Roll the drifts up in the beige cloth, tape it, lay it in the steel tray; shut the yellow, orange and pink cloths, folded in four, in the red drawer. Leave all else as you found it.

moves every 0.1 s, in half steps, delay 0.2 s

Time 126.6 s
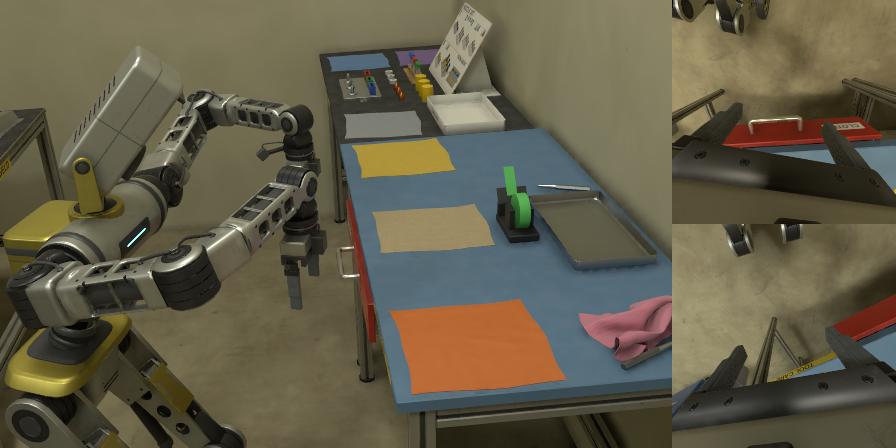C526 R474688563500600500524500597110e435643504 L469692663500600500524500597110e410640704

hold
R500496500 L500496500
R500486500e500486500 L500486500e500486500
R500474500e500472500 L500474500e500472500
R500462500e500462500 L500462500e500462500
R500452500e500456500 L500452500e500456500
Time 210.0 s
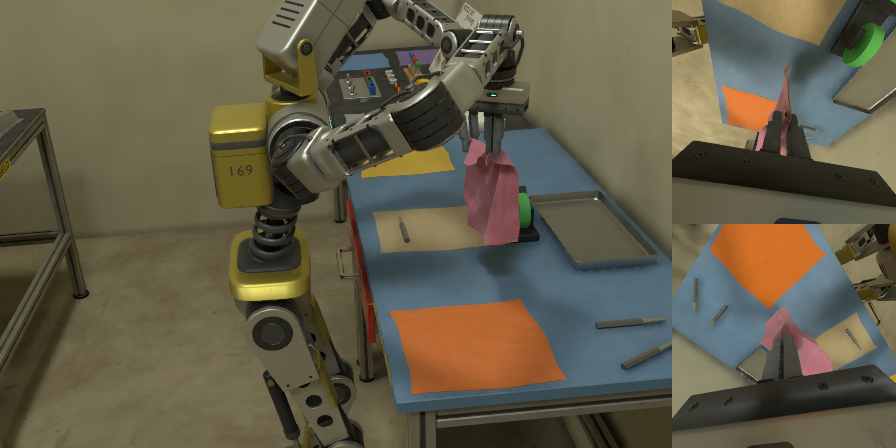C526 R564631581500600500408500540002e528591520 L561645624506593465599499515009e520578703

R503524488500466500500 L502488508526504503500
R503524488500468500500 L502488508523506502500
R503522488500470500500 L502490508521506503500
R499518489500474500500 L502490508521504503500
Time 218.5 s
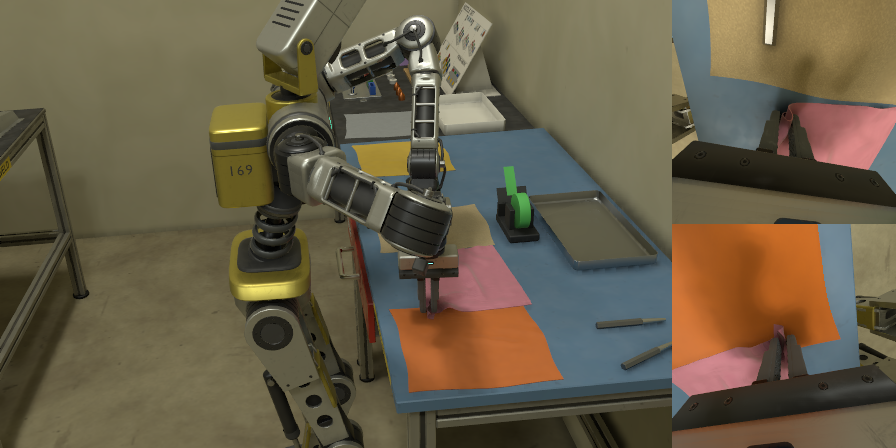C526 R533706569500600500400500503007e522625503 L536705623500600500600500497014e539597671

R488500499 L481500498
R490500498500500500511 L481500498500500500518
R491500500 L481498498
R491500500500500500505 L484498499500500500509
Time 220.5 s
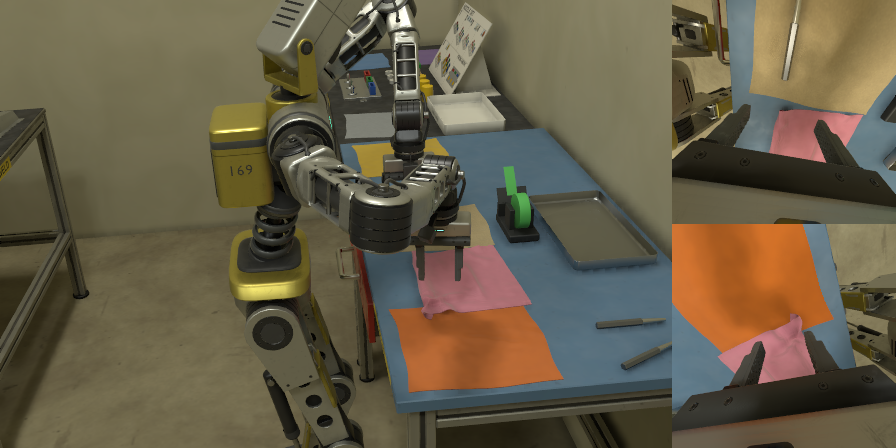C526 R539683564501600507401500516056e508619495 L531683637500600491600500502090e527582697

R536456483506512499500 L518456543492494502500e457526582
R527466487504510500500 L513466533494496501500e465526563
R520476491504506498500 L509476524
R511488495 L506488513
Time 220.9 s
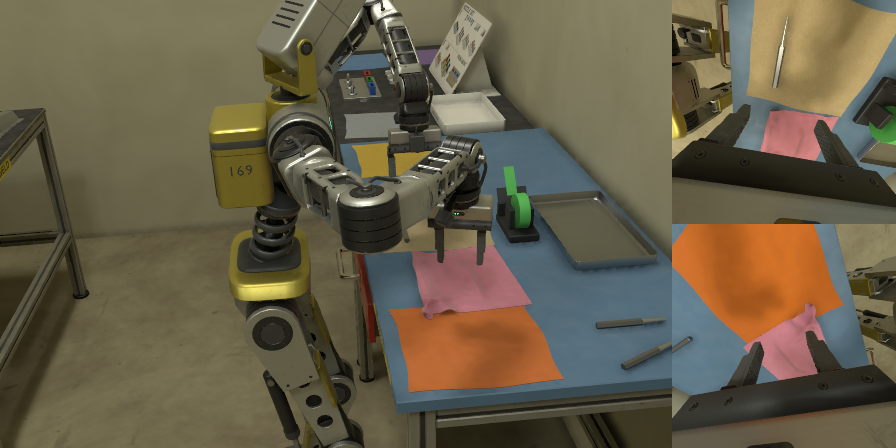C526 R548672559503599513403500526060e504618494 L535671648501599484600500506090e514586720

L504496503500498500500
hold
hold
R518504487502508499497 L498500514
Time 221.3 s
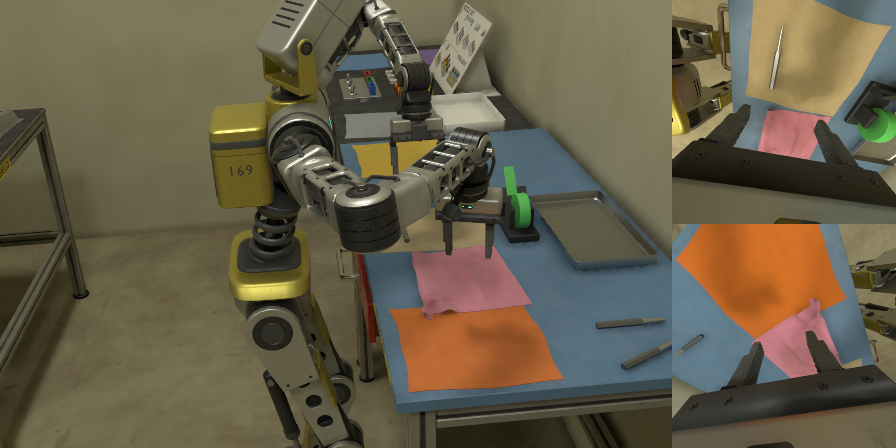C526 R550670558504599514404500527060e504618494 L536669650501599483600501507090e513586722

R539506471504518498493 L498498529e478522539
R557508458507524497500 L498496543497500499500e467540553
R568510453508528494496 L498496552e459548559
R573510448508532494500 L495496555497500499500
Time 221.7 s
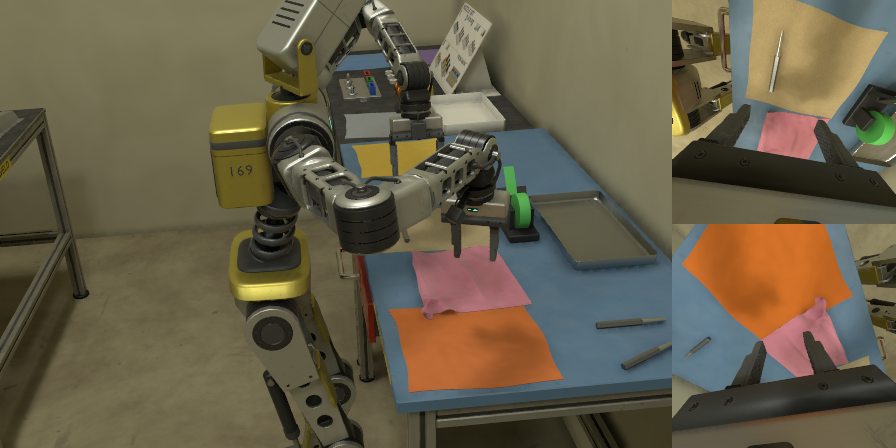C526 R556670554506599515406500535053e503618493 L536669654501598482600500507090e508591728

R572510446508532494495 L495496555
R574510446508532494500 L497496554498498501500e448544544
R575510447508530494496 L498496556498498501500e448550540
R576512449508530494500 L498496556
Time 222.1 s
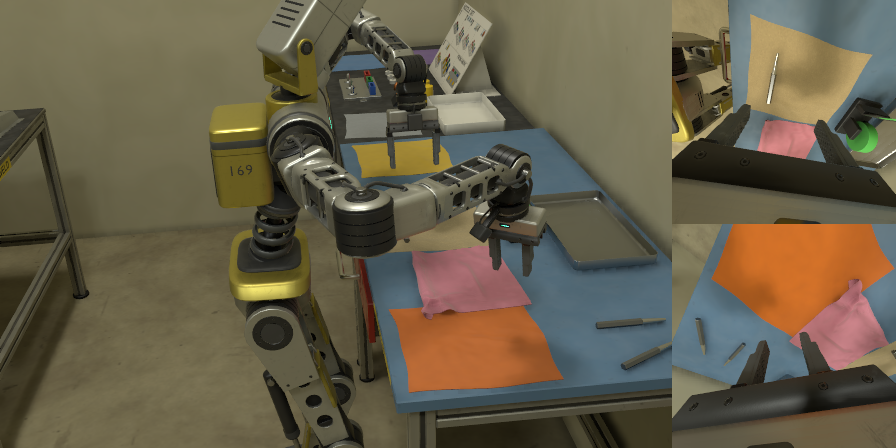C526 R569672545513597519415501553044e503619493 L535668665502598481600500508090e500598737

R575514452507530492500 L498496556498500501500
R576524460506526493500e534494515 L497496554
R579532470506520493500 L495496555498498501500
R581536475505518491500 L498496556
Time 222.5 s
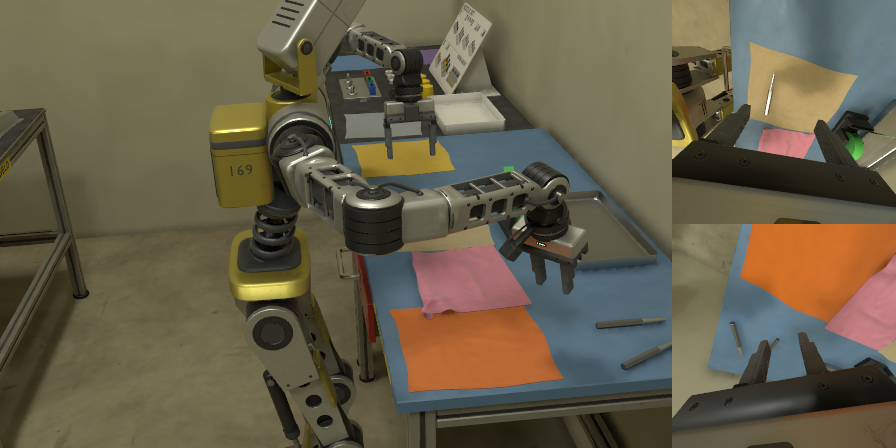C526 R587675532523595522431500573040e509619496 L534667678501598478600500508090e486610745

R581538475503518492497 L498494556497498499500
R582538477503516492500 L495494555
R581538480505516491500 L495496555
R579540481506516493500 L497496554498500501500
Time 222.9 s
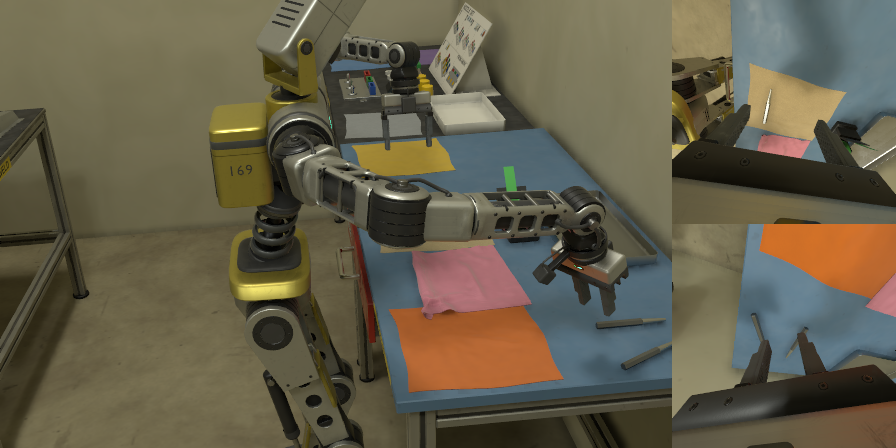C526 R605683527530593521442500581037e520621502 L533666690502597476600500510090e475618748

R574542483504516494500 L497496554
R556552496502510495500e547530544 L497496550498498501500
R537558509e537530540 L497496546
R524552513e529530533 L496496535
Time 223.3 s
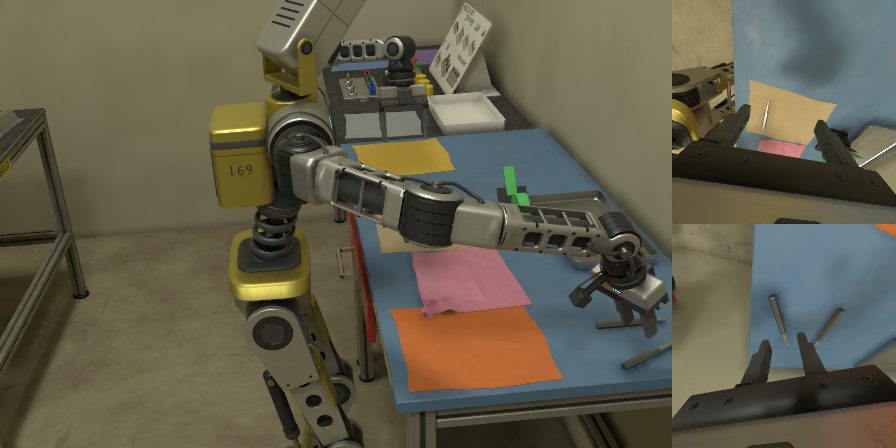C526 R621692523536591521451500587037e531627511 L532665702502597475600500510090e468624749

R516538510e521522526 L498498525500500500500
R507520506 L500500513
hold
hold
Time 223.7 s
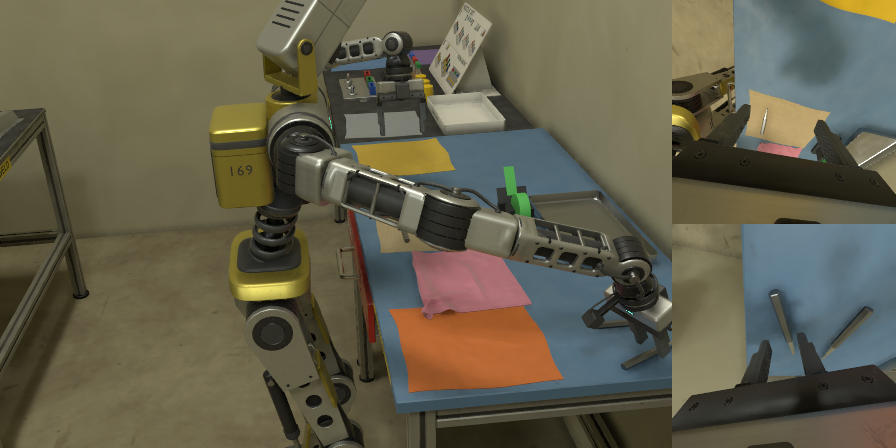C526 R625702524537591521451500587037e536632516 L532664708502597474599500510090e465627749

hold
R499506503
R495514504
R494518505
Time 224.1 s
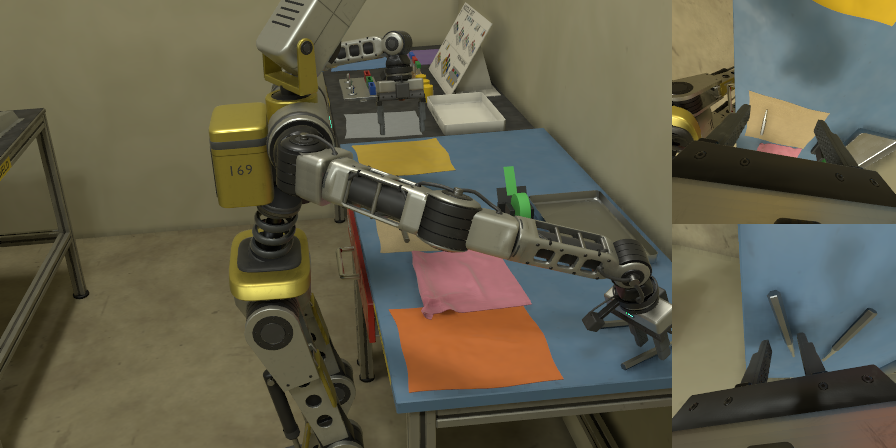C526 R625703525537591520452500587037e536632517 L532664709502597475599501511090e465627749

R494516505
hold
hold
R500500500
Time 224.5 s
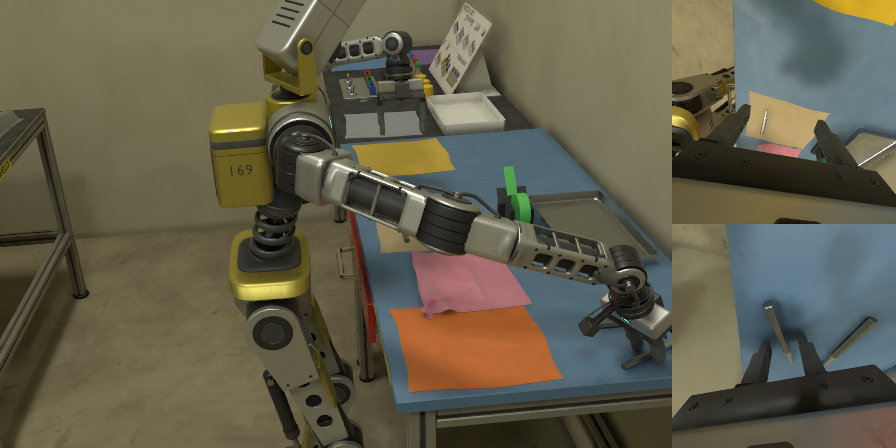C526 R624706526537591521451500587037e535633516 L532664709502597475599501511090e465627749

hold
R500500500500500500463
hold
hold
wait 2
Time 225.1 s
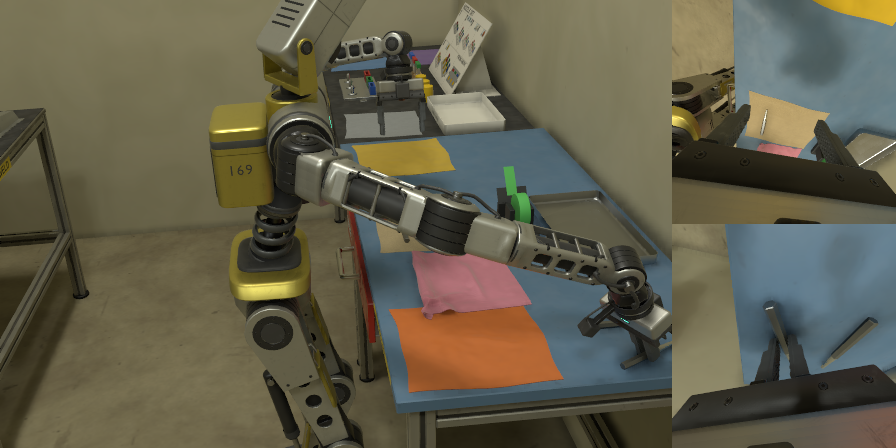C526 R624706526537591521451500587013e535633516 L532664709502597475599501511090e465627749

hold
R496476500
R488454503500498500500
R469448523500490500500
R451456547501482502500
R440462561501478502500
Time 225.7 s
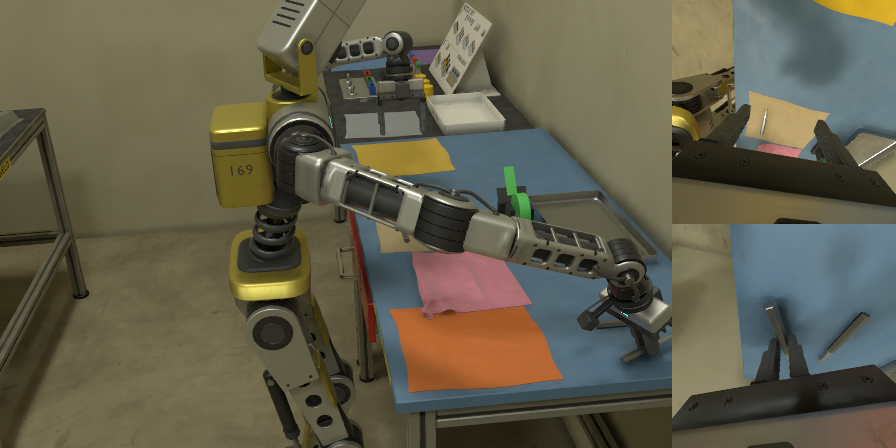C526 R622700527537590521450500587013e532628512 L532664709502597475599501511090e465627749

R437466567500476500500e463472469 Le501500502
R436470570500474500500e468474475
R436470570501472502500
R436472570501472502500
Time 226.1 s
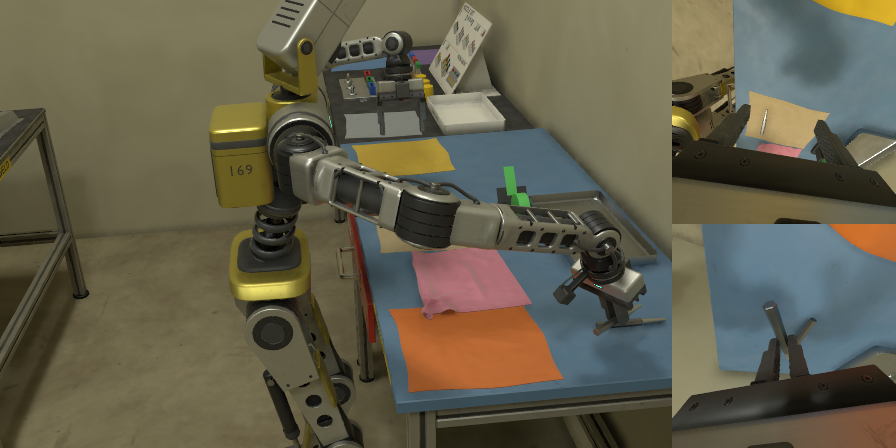C526 R609692540533591526437501577013e524622504 L532664709502597475599501511090e465627749

R436476572503474501500
R440484574502476499500
R442490578500478500500
R442496578500478500500e504492503
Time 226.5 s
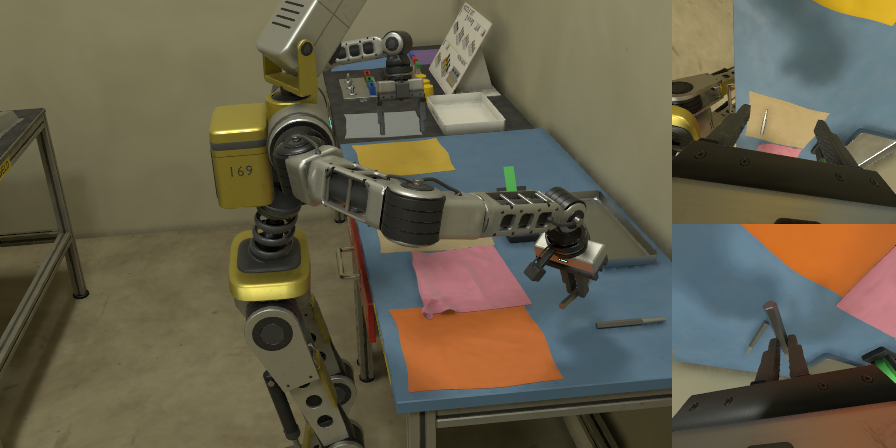C526 R596687555527591533423500564013e520621501 L532664709502597475599501511090e465627749

R442496578501478502500e511488508
R442496578501478502500
R442496580500478500500
R442496578500476500500
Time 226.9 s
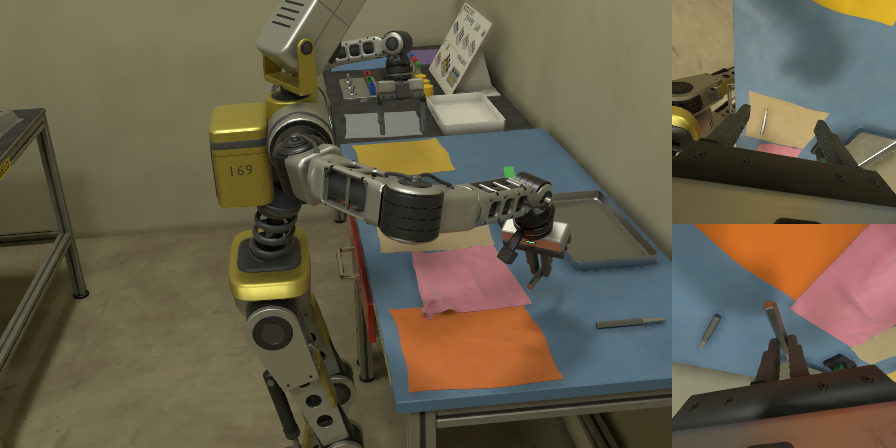C526 R583685571521591536414500550013e521619503 L532664709502597475599501511090e465627749

R440496579501476502500
R442496578501478502500
R442496578500478500500e534488530
R442496578502478499500e537486536
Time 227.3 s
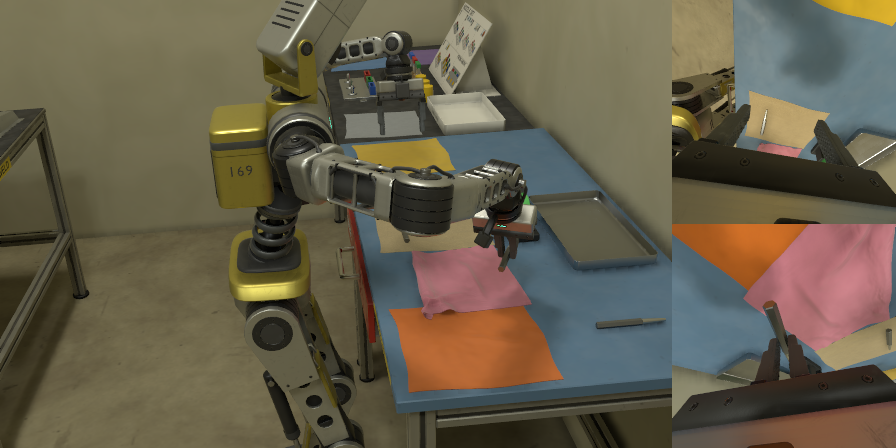C526 R570685588514591539406500535013e527618507 L532664709502597475599501511090e465627749

R442496578500478500500
R448502582500482500500
R456508585500486500500
R461510587501486502500
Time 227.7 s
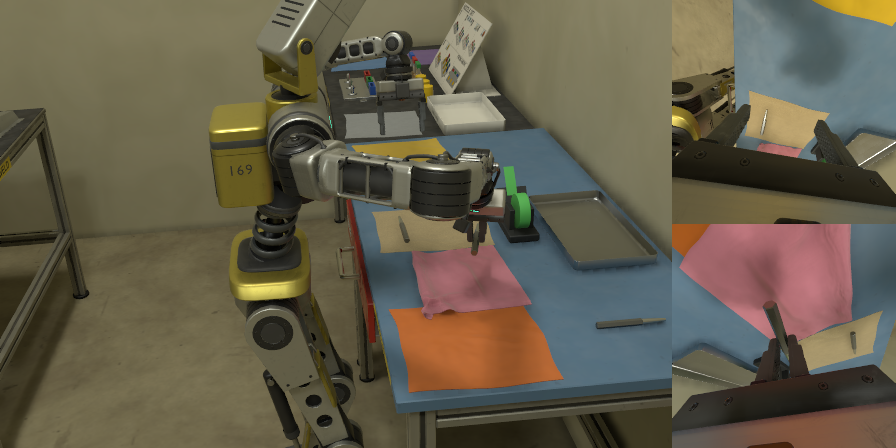C526 R558684605508591541402500519013e536616517 L532664709502597475599501511090e465626749

R461510587501486502500e546500575
R461512587502488499500e542500580
R460512585502488499500e536504587
R461510587502486499500
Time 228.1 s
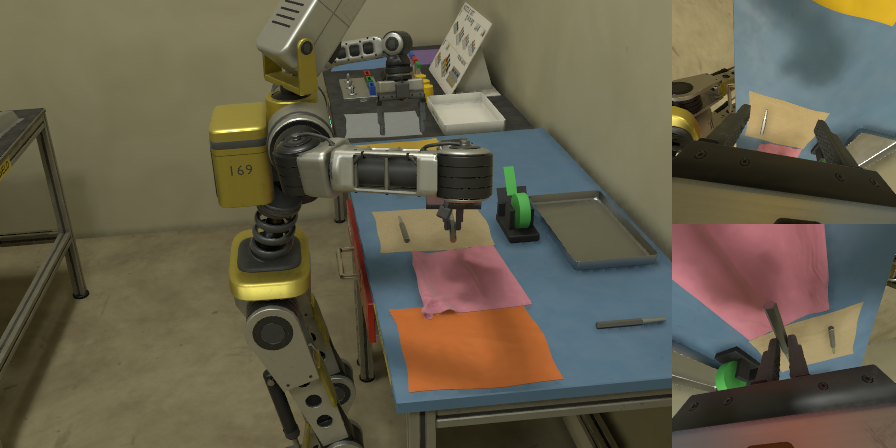C526 R549687624504591542400500509013e546617534 L532664709502597475599501511090e465627749

R461510587500486500500
R462516584500488500500
R465522580500490500500
R471534571502492499500
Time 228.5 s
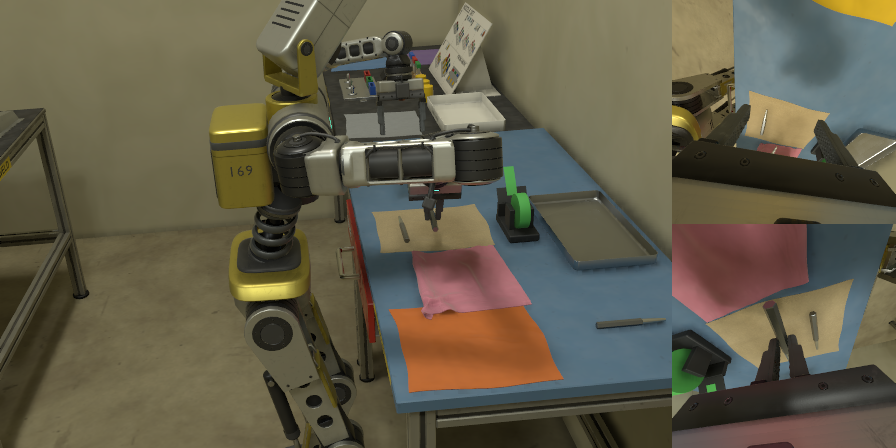C526 R541689642500591542400500500013e552619553 L532664709502597475599501511090e465627749

R479540558502494499500e503528567
R485538543e499520549
R489528529e497520537
R494514516e499514516
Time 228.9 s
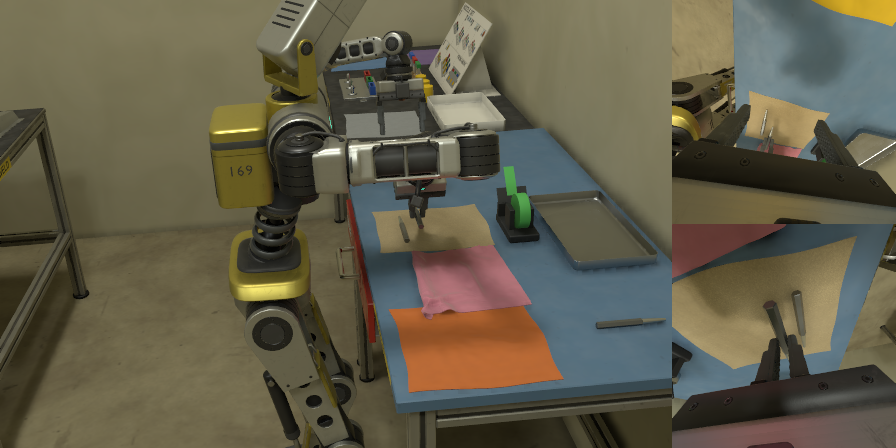C526 R535697657497591542400500494013e552625568 L532664709502597475599501511090e465626749

Re499506507
hold
hold
R502510499
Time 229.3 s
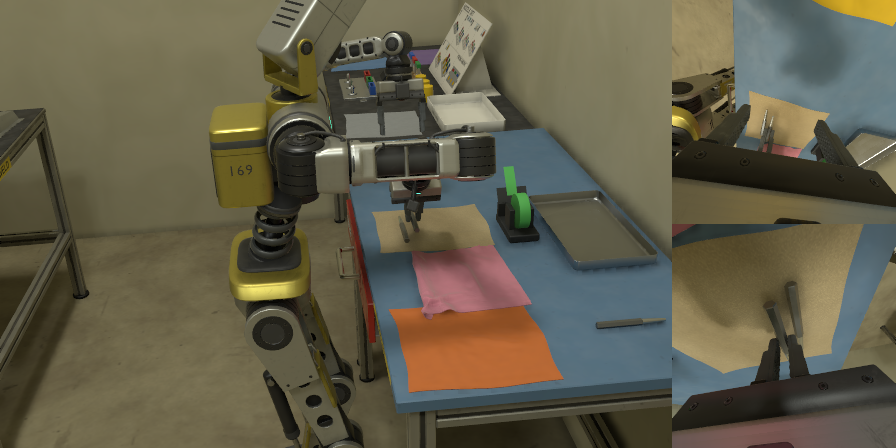C526 R534700660498591542400500494013e552627570 L532664709502597475599501511090e465627749

R502522499
R499526498
R499524498
R500514500
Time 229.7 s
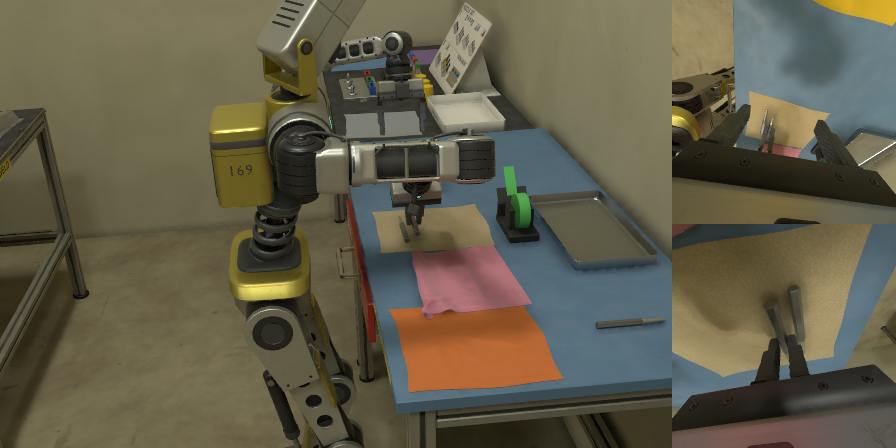C526 R534703659498591542400500494013e552629570 L532664709502597475599501511090e465627749

hold
hold
hold
R502500499500498500510
R504500500500498500506
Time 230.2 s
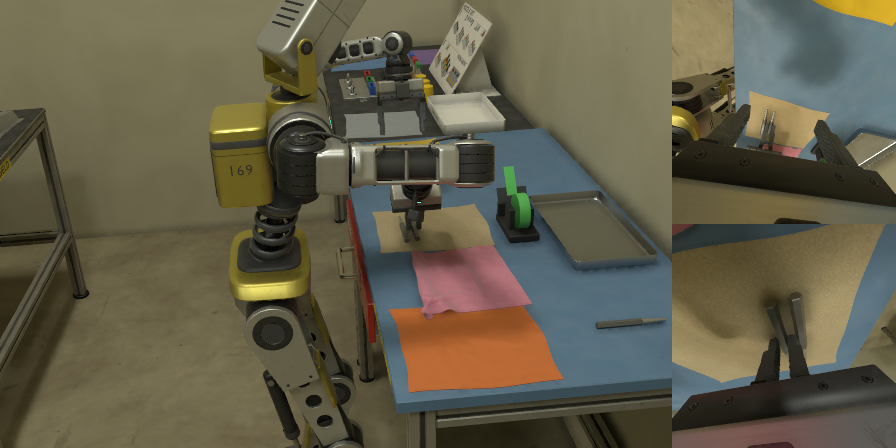C526 R534705660498591542400500494013e552630571 L532664709502597475599501511090e465627749

hold
hold
hold
hold
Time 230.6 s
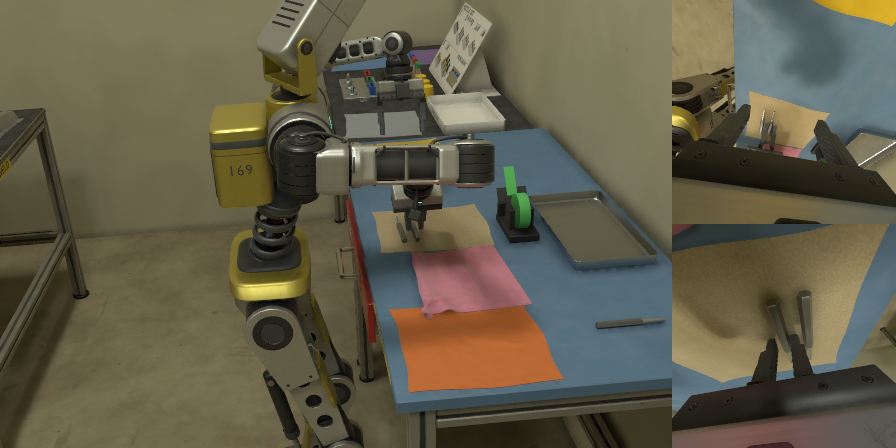C526 R534705660497591542400500493019e552630570 L532664709502597475599501511090e465627749

hold
R502476495
R504450485500502500503
R509440458500506500500e503452454 Le500500500
R517444432500508500500
R525448417498512501500
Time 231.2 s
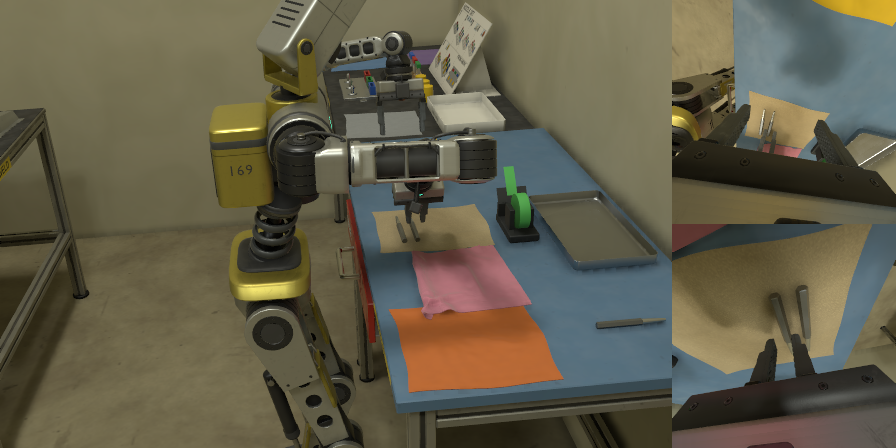C526 R535697655498590543400500495022e553625565 L532664709502597474599501511090e465627749

R530454413498514501504
R538470412500520500500
R547484412500526500500e474482406
R552490409498530501500e468484413
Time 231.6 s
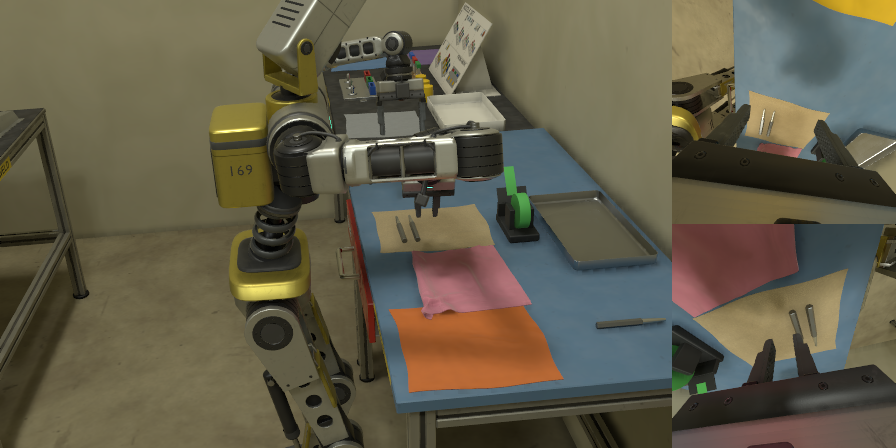C526 R541688640502591542400500504026e551618551 L532664709502597474599501511090e465627749

R552492409498530501500e463490416
R552492409498528501500e458494420
R552492409498528501504
R552490409498530501500
